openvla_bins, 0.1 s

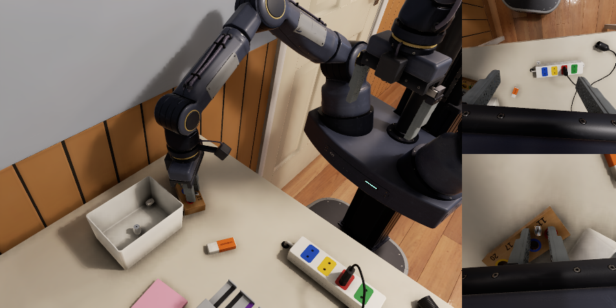R -91 89 817, 5 74 67, -18 67 -72, 25. L 256 -71 589, -6 72 69, 59 58 -56, 110. Camera 1486, 7 -73 -69

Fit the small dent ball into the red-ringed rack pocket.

128 128 128 128 128 128 23 128 128 128 128 128 128 255
